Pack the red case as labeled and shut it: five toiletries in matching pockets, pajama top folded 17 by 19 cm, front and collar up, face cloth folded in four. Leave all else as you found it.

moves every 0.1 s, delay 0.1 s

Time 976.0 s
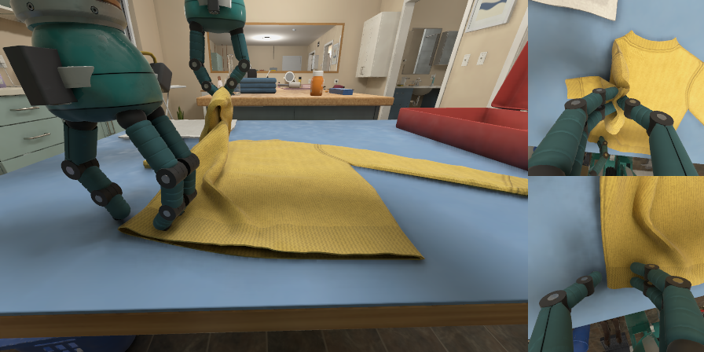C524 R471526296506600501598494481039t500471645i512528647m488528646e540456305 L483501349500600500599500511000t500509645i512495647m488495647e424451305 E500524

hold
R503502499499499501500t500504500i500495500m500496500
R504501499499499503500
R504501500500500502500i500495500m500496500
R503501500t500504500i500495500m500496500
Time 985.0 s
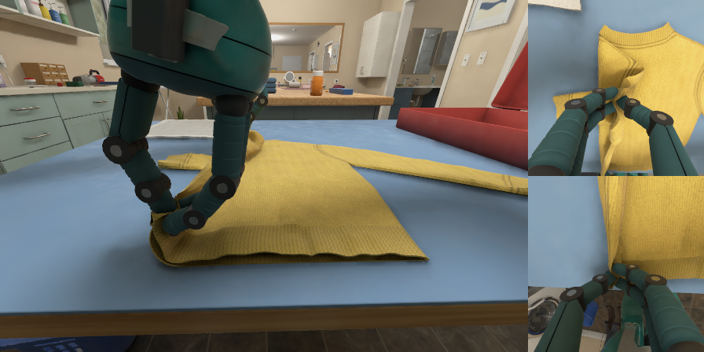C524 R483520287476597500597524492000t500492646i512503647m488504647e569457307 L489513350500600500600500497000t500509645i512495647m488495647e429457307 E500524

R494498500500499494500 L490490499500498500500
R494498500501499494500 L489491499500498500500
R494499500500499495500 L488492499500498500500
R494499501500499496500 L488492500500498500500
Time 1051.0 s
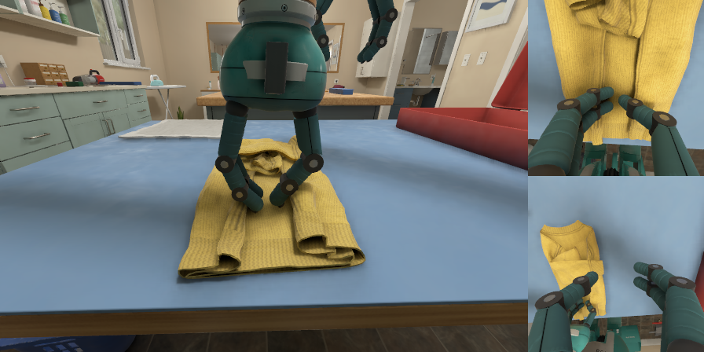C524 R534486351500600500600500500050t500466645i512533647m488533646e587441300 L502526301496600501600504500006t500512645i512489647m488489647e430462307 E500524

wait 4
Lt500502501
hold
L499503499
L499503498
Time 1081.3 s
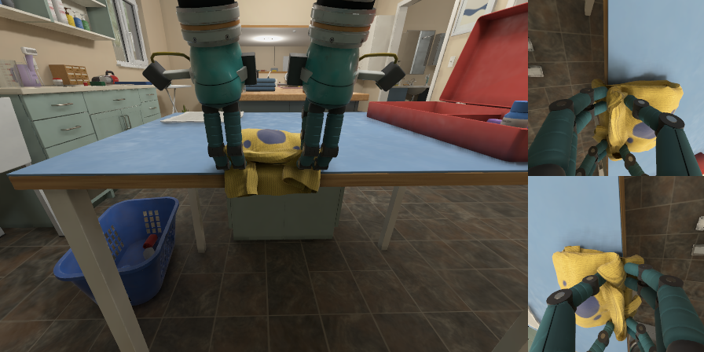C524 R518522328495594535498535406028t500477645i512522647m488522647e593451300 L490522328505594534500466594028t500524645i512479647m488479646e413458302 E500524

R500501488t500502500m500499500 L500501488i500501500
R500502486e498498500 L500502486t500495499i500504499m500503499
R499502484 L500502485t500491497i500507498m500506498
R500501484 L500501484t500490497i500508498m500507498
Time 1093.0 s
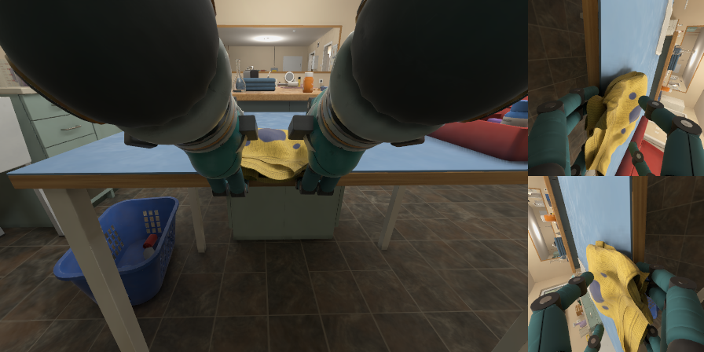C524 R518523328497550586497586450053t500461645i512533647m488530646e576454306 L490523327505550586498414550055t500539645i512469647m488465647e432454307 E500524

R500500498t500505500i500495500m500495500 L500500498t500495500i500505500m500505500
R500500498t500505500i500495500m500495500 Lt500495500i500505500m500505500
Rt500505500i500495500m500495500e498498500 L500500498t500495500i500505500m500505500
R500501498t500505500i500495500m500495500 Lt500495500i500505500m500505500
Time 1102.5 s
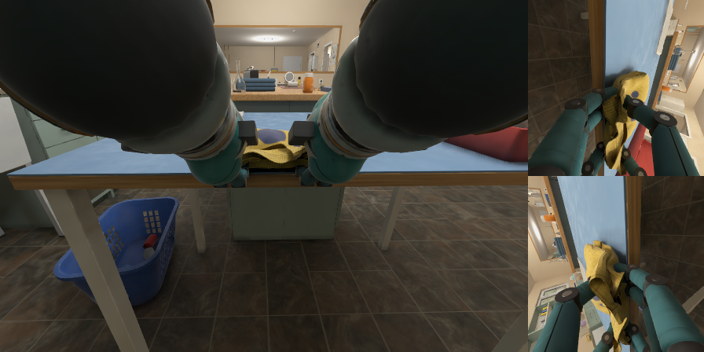C524 R518524327497550586497586450002t500486647i512504647m488505648e575455306 L490524325505550586498414550002t500513646i512494648m488494648e433455307 E500524

R500493501 L500493501e501491499
R500492502 L500492502
R500490503499500500500 L500490503499500500500
R500488504 L500488503
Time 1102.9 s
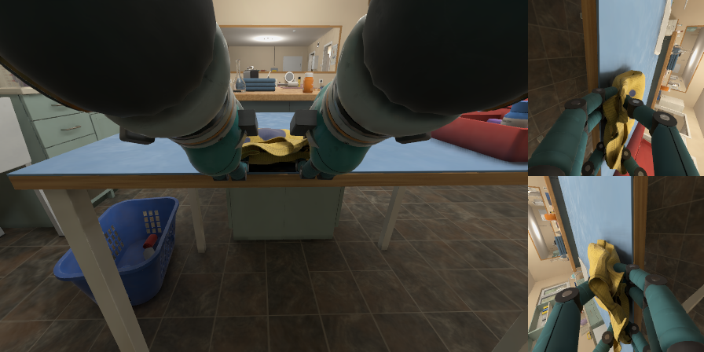C524 R518521327496550586497586450002t500486647i512504647m488505648e577453306 L490521326505550586498413550002t500513646i512494648m488494648e433452307 E500524

R500486505498500500500e506483496 L500486504498500500500
R500485506498500500500 L500485506
R500483507498500500500 L500484507498500500500
R500483507498500500500 L500483508498500500500
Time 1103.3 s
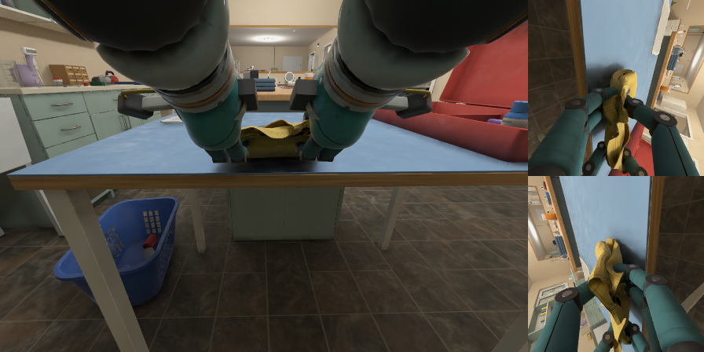C524 R518515330496553585497585447002t500486647i512504647m488505648e580445303 L490515328505552585498415553002t500513646i512494648m488494648e429446305 E500524

R500483508498500500500 L500483508498500500500
R500483509498500500500 L500483509497500500500
R501484510497500500500e509484493 L500484510497500501500e491483493
R500484510497500500500e507483492 L501484510498500500500e493483494
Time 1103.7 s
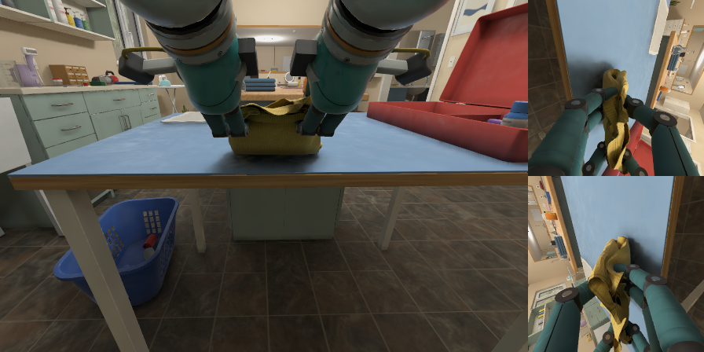C524 R518508333495556583497583444002t500486647i512504647m488505648e584439300 L491508332505556583498417556002t500513646i512494648m488494648e424439303 E500524

R500483512497500500500 L500484512497499500500
R500483514497500500500 L500484513497499500500
R500483515498499500500 L500482515497500500500
R501485515497499500500 L500484515497500500500
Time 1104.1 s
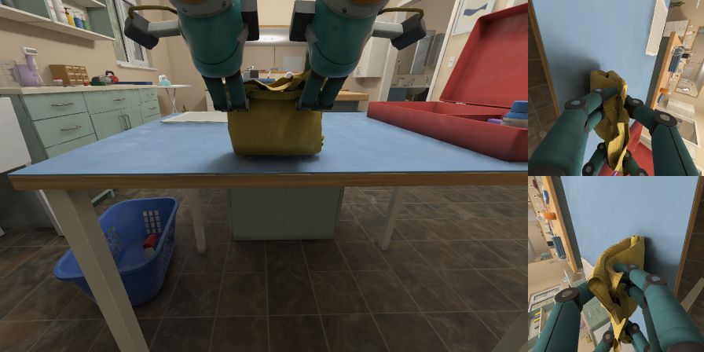C524 R518500339495559580497580441002t500486647i512504647m488505648e588433297 L491500337505559581498419559002t500513646i512494648m488494648e421434300 E500524

R500484516497499500500 L500484515497499500500
R500484516497499500500 L500485515497499500500
R500486516498499500500e504490494 L499486515498499500500
R500486516498498500500 L499487514498498500500
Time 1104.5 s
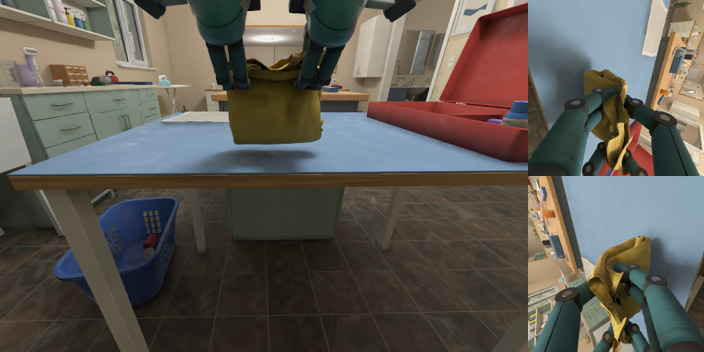C524 R518494345494563578498578437002t500486647i512504647m488505648e591429294 L491494343504563578497422563002t500513646i512494648m488494648e418430298 E500524

R500487517498498500500 L500487514497498500500e502490496
R500487517498498500500 L500487514497498500500e502490496
R499488517498497500500 L499488514498497500500e503494498
R498488518498496500500 L498488515498496500500e503498500
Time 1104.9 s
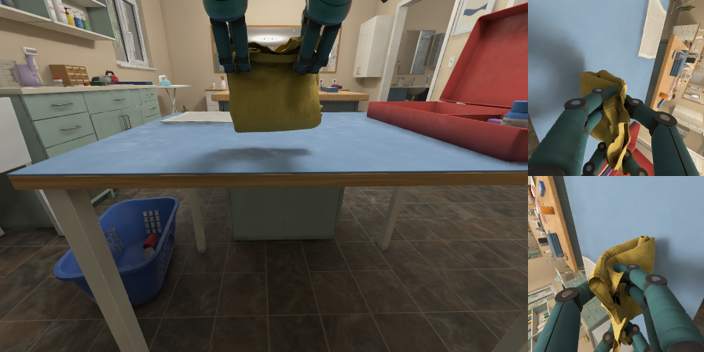C524 R518488352492565575501576434002t500486647i512504647m488505648e592427293 L490488349501566575495425566002t500513646i512494648m488494648e419427296 E500524

R498488519498496500500 L498489515498496500500e504498500
R499488519498497500500 L499489515498497500500
R499489519498497500500 L499489516499497500500
R497489520499496500500 L498488517499496500500
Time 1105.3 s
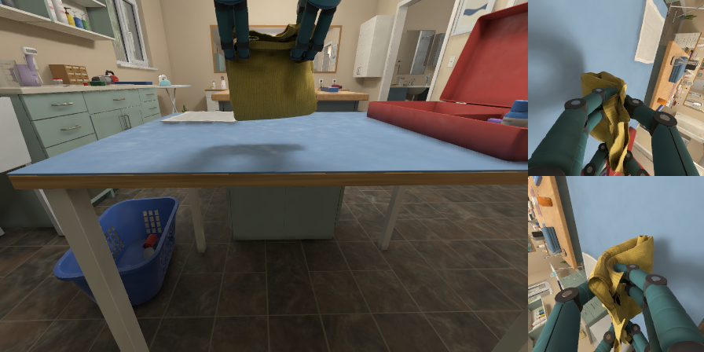C524 R517483361488568572504573432002t500486647i512504647m488505648e592426292 L490483356498568573491427568002t500513646i512494648m488494648e421426297 E500524

R496490522499495500500 L496489517499495500500
R496489523499495500500 L496489518499495500500
R496489523499495499500e491499504 L496490519499495500500
R495490523499495499500e489498504 L496490519499495500500
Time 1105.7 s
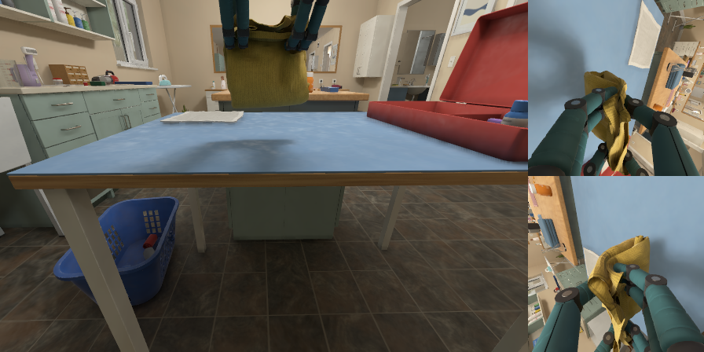C524 R515478370483569570510572431002t500486647i512504647m488505648e589427294 L488478364492569572487428568002t500513646i512494648m488494648e424426297 E500524

R495491523499495500500 L495490518499495500500
R495492522499496500500 L495492517499495500500
R495492521500496500500 L496492517500496500500
R495494520500496500500 L496494515500496499500
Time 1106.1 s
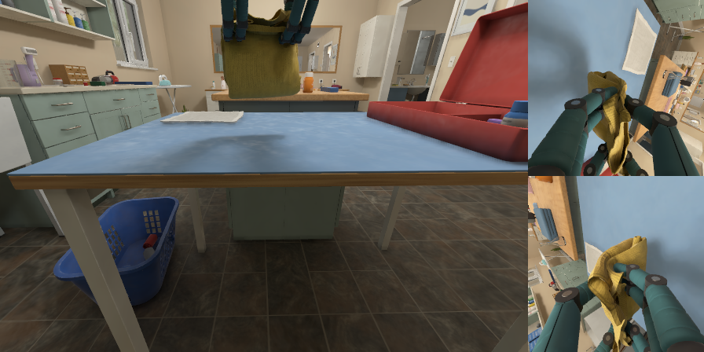C524 R513475379479571567515571431001t500486646i512504647m488505648e585427296 L486475371488570570482429568002t500513646i512494648m488494648e427426298 E500524

R496495518500496500500 L497495514499496499500
R496496517500496500500 L497496513499496500500
R496497517500496500500 L496497513500496500500
R496497517500496500500 L496498512500496500500
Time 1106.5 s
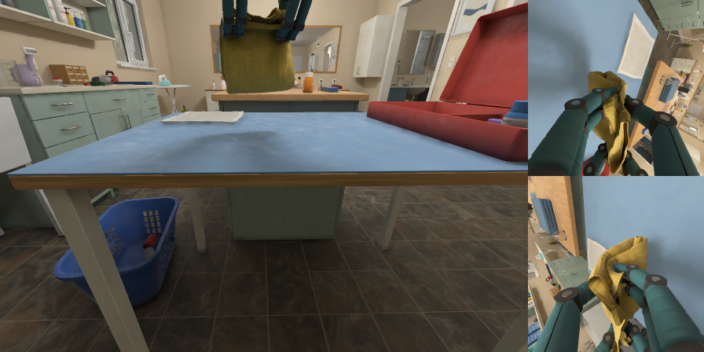C524 R511472387475571566519570431001t500486646i512504647m488505648e581430298 L485472377484571568477430568002t500513646i512494648m488494648e430427299 E500524

R496497515500496500500 L497497512500496500500
R497497513500497500500 L497497510500496500500
R497498511500497500500 L498498509500497500500
R497498510 L498498508500497500500
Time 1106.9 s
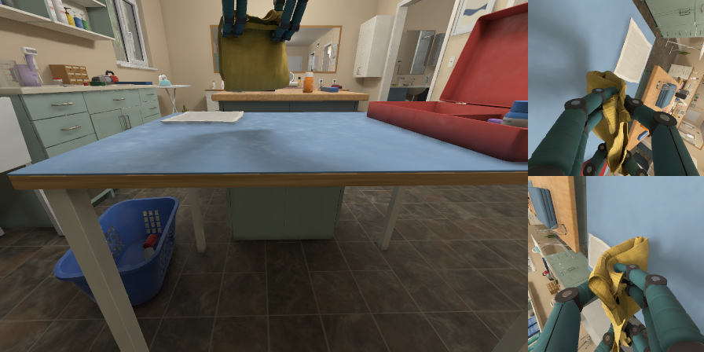C524 R509471394471572563523570432001t500486646i512504647m488505648e575434301 L483471382480572567473430567002t500513646i512494648m488494648e434428300 E500524

R499498508500498500500 L499499506
R500498505 L500499503501499500500
R500499502 L500499502
hold
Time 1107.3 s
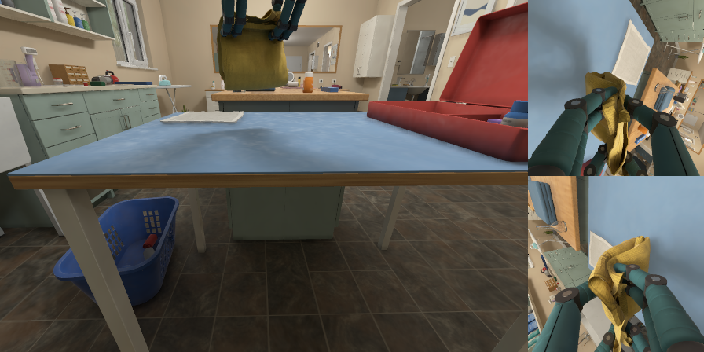C524 R508471397469572562525569433001t500486646i512504647m488505648e573435302 L483471385479571567471430566002t500513646i512494648m488494648e436429301 E500524

hold
hold
hold
hold
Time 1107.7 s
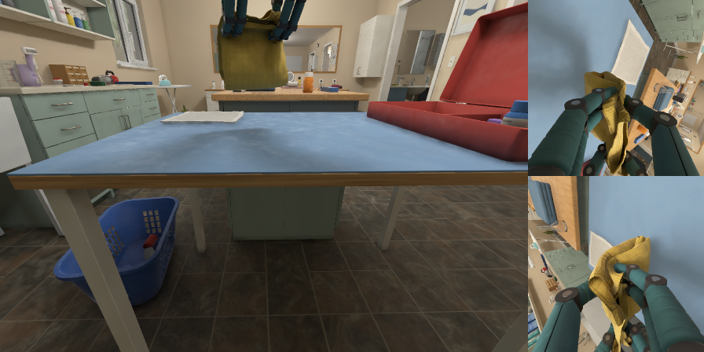C524 R508471397469572563525570433001t500486646i512504647m488505648e573435302 L483470385479571567471430565002t500513646i512494648m488494648e436429301 E500524

hold
hold
hold
hold
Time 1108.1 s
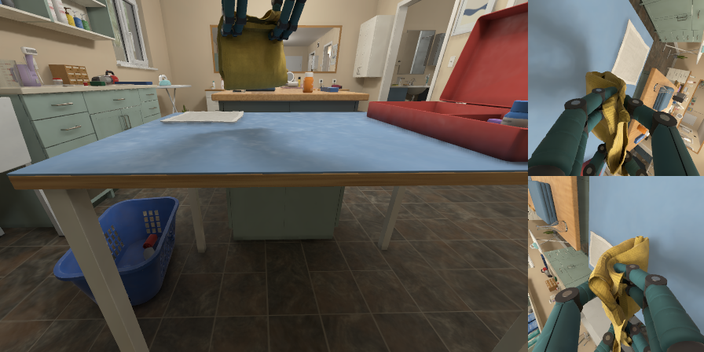C524 R508471397469572563525570433001t500486646i512504647m488505648e573435302 L483470385479571567471430565002t500513646i512494648m488494648e436429301 E500524

hold
hold
hold
hold
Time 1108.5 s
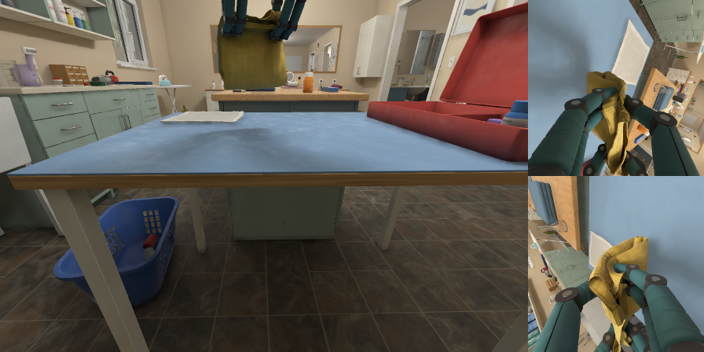C524 R508470397469572563525570433001t500486646i512504647m488505648e573435302 L483470385479571567471430565002t500513646i512494648m488494648e436429301 E500524

hold
hold
hold
hold
